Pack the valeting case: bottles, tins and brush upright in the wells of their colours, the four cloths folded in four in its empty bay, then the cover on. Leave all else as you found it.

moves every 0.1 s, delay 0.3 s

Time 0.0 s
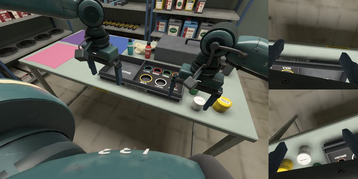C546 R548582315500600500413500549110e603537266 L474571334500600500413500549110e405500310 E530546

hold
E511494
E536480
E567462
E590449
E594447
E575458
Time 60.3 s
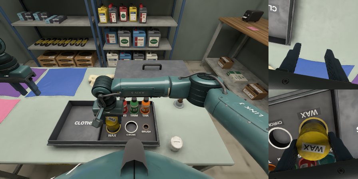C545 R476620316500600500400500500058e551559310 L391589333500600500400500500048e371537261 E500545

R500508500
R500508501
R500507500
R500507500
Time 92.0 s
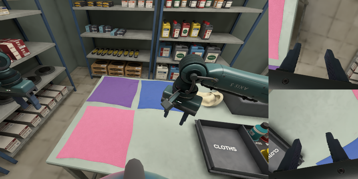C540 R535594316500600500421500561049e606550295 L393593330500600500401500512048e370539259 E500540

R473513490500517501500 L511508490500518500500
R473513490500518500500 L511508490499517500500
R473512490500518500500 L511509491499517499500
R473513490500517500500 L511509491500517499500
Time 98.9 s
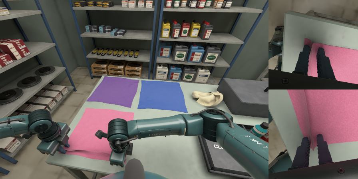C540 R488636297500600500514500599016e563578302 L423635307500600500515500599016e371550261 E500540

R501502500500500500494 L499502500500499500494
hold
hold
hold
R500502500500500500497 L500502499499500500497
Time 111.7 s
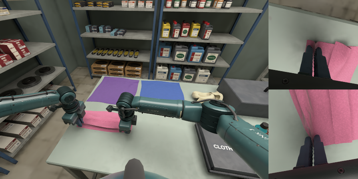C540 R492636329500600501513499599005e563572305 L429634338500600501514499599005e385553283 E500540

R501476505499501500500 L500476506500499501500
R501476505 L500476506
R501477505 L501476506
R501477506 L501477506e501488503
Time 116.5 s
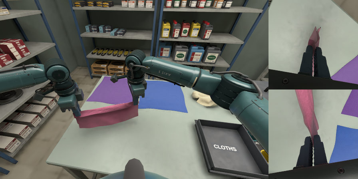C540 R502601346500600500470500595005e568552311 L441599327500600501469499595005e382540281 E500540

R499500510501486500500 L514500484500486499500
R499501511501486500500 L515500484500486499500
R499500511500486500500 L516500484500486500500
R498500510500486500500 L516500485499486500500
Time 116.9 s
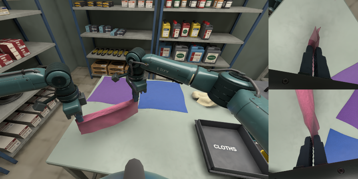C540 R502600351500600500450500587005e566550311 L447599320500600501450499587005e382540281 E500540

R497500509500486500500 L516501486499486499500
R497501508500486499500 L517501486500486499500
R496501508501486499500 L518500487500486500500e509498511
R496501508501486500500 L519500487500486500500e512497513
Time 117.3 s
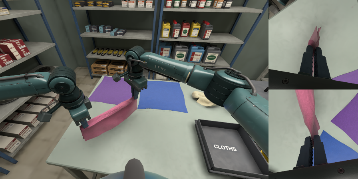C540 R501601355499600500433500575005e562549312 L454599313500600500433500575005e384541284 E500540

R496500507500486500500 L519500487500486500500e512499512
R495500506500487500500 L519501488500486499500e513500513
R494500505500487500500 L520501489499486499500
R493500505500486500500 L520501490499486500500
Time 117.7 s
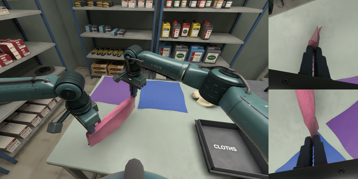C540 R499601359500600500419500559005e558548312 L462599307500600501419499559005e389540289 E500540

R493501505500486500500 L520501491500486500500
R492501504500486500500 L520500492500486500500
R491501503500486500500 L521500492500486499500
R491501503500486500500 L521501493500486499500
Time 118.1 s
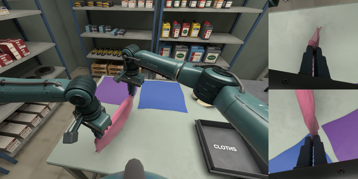C540 R496601361500600500409500541005e553547312 L470600303500600500409500541005e396541295 E500540

R491501502500487500500 L520501494500486500500
R493501501500488500500 L519502496500488500500
R505505498501492500500 L522505495500492500500
R518510496501496500500 L525509494
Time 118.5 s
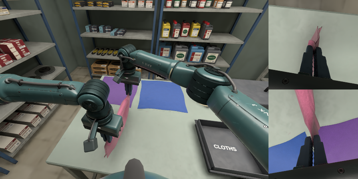C540 R493601362500600500402500522005e548547311 L479600300500600500402500521005e404542301 E500540

R524514496 L525513495500499500500
R522515497 L522515497e523506509
R520516497 L520516497
R519515497 L519516497
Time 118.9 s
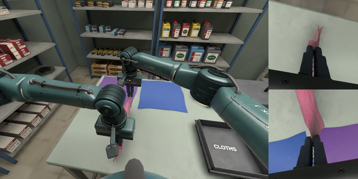C540 R498605361500600501401500514005e555549312 L489604298499600500401499514005e415544306 E500540

R519515498 L519515497
R519517498 L519516497
R519516497 L519516497
R519515497 L518516497
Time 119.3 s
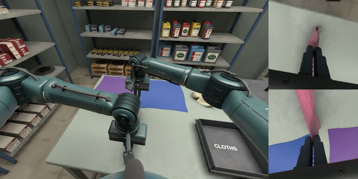C540 R506611360500600501401500514005e564552311 L498610297500600500401500514005e424547309 E500540

R519516497 L518516497
R519516498 L519516498
R519516498 L519515497
R519516497 L519516497
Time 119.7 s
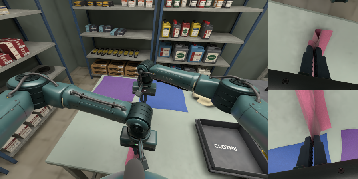C540 R515618358500600501401500514005e572556309 L506617296500600500401500514005e433552310 E500540

R518516497 L519516497
R519516498 L519516497
R519516498 L518515497501500499500
R518515497 L518515497
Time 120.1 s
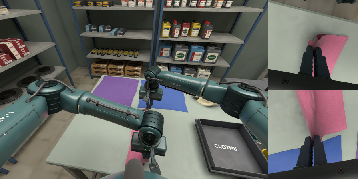C540 R523625357500600501401500514005e578559307 L514624295499600500401500514005e442557310 E500540

R516513497 L516513498e517505496
R514510498e507505495 L513510498
R511508499 L511508499
R510508498 L510507498
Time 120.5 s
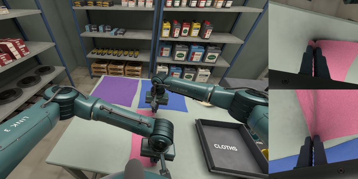C540 R531632356500600500401500514005e584562305 L522631294500600500401500514005e450561308 E500540

R509505499 L509505499
R508504499 L508504499
R505502500 L505502499
hold
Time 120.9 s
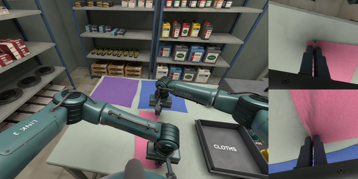C540 R535636355500600501401500514005e587564303 L527634293500600500401500514005e454564307 E500540

hold
hold
R502501500500500500510 L501502500500500500510
R503502500500500500512 L503503500500500500512
R504501499 L503503499
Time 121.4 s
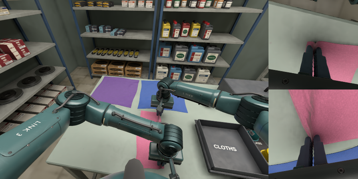C540 R537636355500600500401500514005e587564303 L528634293500600501401500514005e456564307 E500540

R503501499500500500507 L502503500500500501507
R503501500 L503503500
R503501500499500500506 L503502499500500500506
R504501500 L504502499
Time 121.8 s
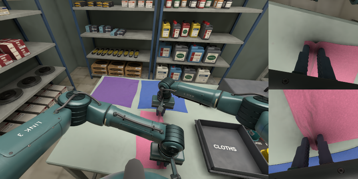C540 R538636355500600501401500514024e589564302 L529634293500600501401500514023e457564306 E500540

R504501500500500500506 L503503500500500500506
R504501499 L503503500
R504501499500500500506 L503502500500500500507
R504501500 L504503499
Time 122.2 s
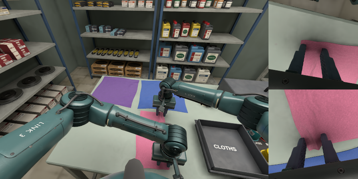C540 R540636355500600500401500514036e589564302 L531634293500600501401500514035e459564306 E500540

R503501500 L503503499
R502501500
R501500500 L501502500
R500498500 L500499500
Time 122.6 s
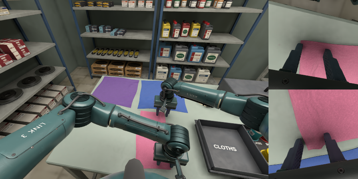C540 R541636355500600500401500514042e591564301 L532634292500600501401499514042e460565306 E500540

R500495500 L500496500
R500489500 L500491500
R500485500 L500486500
R500486500 L500486500
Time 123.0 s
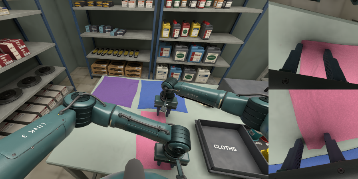C540 R541635355500600500401500514042e591563301 L532634292500600501401499514042e460564306 E500540

R500488500 L500488501
R500493500 L500493500
hold
L500500500
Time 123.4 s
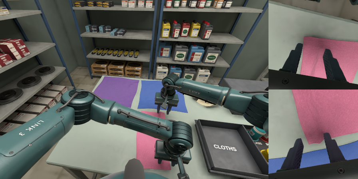C540 R541629355500600500401500514042e592561301 L532628292500600501401500514042e460562307 E500540

hold
R500499500 L499499500
R500493500 L496493501
R500484500 L492486502e491489505
R497473497 L485479503500501500500
R493466492500500500503 L478476505499503500500
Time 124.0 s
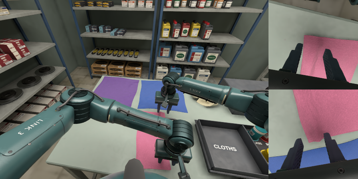C540 R541628355500600500401500514042e593560301 L532627292500600501401500514042e459561307 E500540

R485468482 L470481508499509500500
R477474474500500499504 L464488510500514500503
R472479469 L461492510500517500500
R471481468 L460493511500517501500
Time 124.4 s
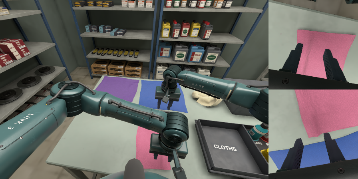C540 R539616352500600500401499514045e595555302 L524618294500600500402500518042e449555310 E500540

R472481468 L459494512500517501500
R472481469500500500503 L459494511499517501500
R473483470 L459494511499517500500
R477486474 L459494512500517500500e459487489
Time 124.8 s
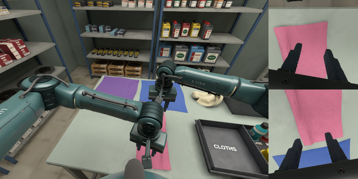C540 R527607339500600501401500514046e593552303 L507614298500600501409500542045e431551310 E500540

R484489481 L459494512500517501500
R490493488 L459494512500517501503
R495497494 L459494512500518500500
L459494511500518500500
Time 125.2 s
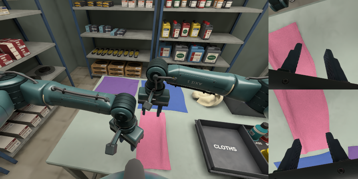C540 R517600327501600501401500514049e588550306 L490611303501600500423500563045e413546305 E500540

L459494511500517501500
L459494512500517501500
L459494512500517501500
L459494512500517501500
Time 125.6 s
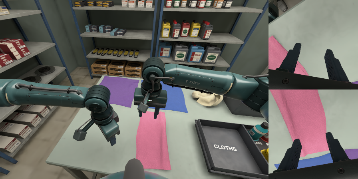C540 R515598325501600501401500514049e587550306 L472609308501600500442501581048e396543295 E500540

L459494512500518500500e476493474
L460494512500517500503e478494473
L465495510500515501500e484495478
L471496508500513501500
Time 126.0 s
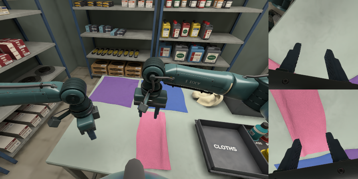C540 R515598325500600500401500514049e587550306 L454606313500600500464500593048e384540283 E500540

L480497506500509501500
L488498503500505500500
L495499501
hold
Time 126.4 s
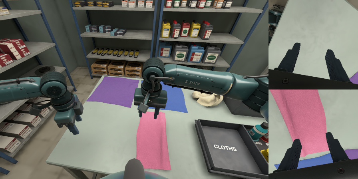C540 R515599325500600500401500514049e587550306 L440604317500600500485500599051e378539275 E500540

hold
B500498499
B500494497
B500488494
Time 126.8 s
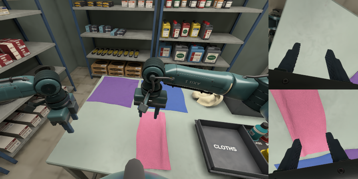C540 R515599325500600500401500514049e587550306 L438604318501600500487500599051e377539274 E500540

B500482491
B500477488
B500472486
B501469485
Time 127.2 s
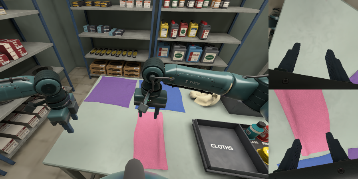C540 R515598325501600500401501514049e587550306 L438604318501600500487500599051e378539274 E500540

B501466483
B500465482
R500500500 B500465482
B500466483
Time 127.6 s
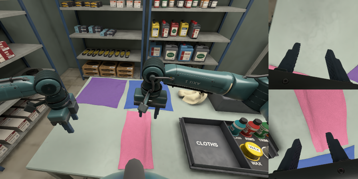C540 R515599325501600500401500514049e587550306 L438604318500600500487500599051e377539274 E500540

B500468484
B500472486
B500477488
B500482491
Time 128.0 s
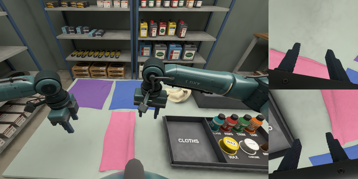C540 R515599325500600500401500514049e587550306 L438604318500600500487500599051e377539274 E500540

B500487494
B500493496
hold
hold
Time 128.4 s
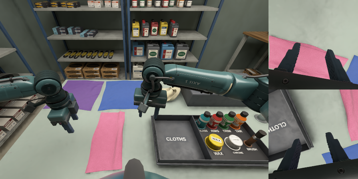C540 R515599325500600500401500514049e587550306 L438604318500600500487500599051e377539274 E500540

hold
hold
hold
hold
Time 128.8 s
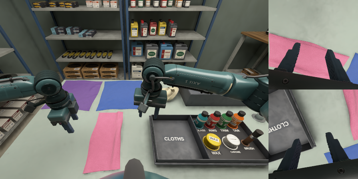C540 R515599325500600500401500514049e587550306 L438604318500600500487500599051e377539274 E500540

R498500498499500501500
R495501495497501503500
R491502491495501505500e502503499
R488501487493502507500e502502499
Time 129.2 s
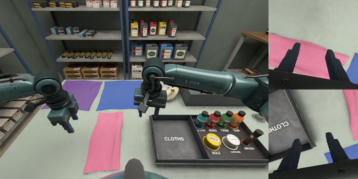C540 R514598324500600500401500514049e587550306 L438604318500600500487500599051e377539274 E500540

R485500483491503509500e504503498
R482499480489504512500e503503498
R478496477487505513500e503504498
R475493474484506515500e504507497
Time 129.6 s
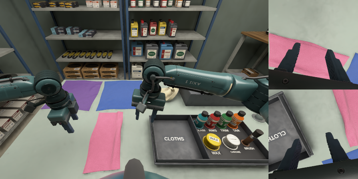C540 R509599319490599490402491518049e587552306 L438604318500600500487500599051e377539274 E500540

R472488473482507517500e503508497
R471483472480509517500e505510496
R470476473478511518500e505508496
R470470475475512519500e506509495
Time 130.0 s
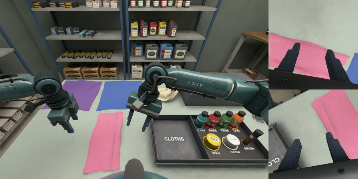C540 R499596308467590470408476530049e589554305 L438604318500600500487500599051e377539274 E500540

R470464480472514519500e505511495
R471458485470516519500e506512494
R474453493467518518500e505511494
R478450501465519517500e507511493
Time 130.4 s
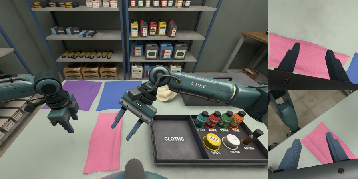C540 R486583297438562451424469557049e591558303 L438604318500600500487500599051e377539274 E500540

R482449512463520516500e508512492
R487451523460521515500e506512492
R490455534457521513500e505511493
R493461545455522511500e504510494
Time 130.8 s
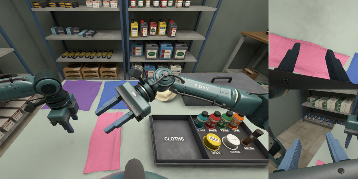C540 R476562298414517453451491587049e594562300 L438604318500600500487500599051e377539274 E500540

R494471555453523508500e501507497
R494483560451523504500e497504500
R493496561452521501500e494499504
R493508558452521500500e490496507
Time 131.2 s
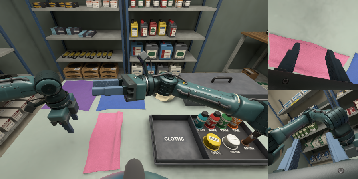C540 R472545317403480486479546586049e595566298 L438604318500600500487500599051e377539274 E500540

R494521553453520498500e490496507
R496531544454519495500e489494508
R500538537455519494500e489493508
R503545526456518492500e490493507
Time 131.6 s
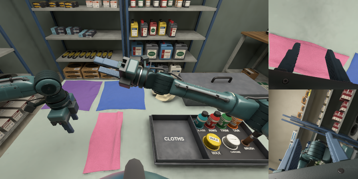C540 R469549341405488530500593537049e592564300 L438604318500600500487500599051e377539274 E500540

R507549516457517491500e489493507
R509551505459517489500
R512550496461516488500
R514546488464515486500
